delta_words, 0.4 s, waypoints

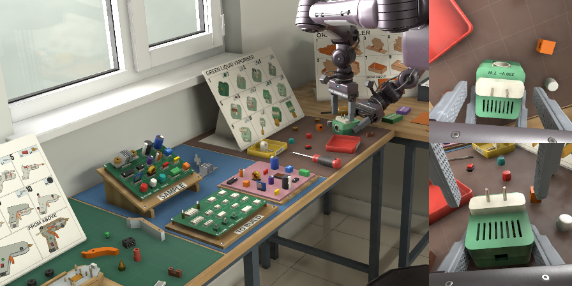R 441 720 1982, -81 45 -38, -42 0 91, 66. L 415 669 1971, 0 100 0, -43 0 90, 84. Base. Camera 1478, -2 36 93, 100 6 0

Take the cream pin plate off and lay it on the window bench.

R right 1 tipaway 1 close 10 L down 10 tipaway 0 close 40 B500500500
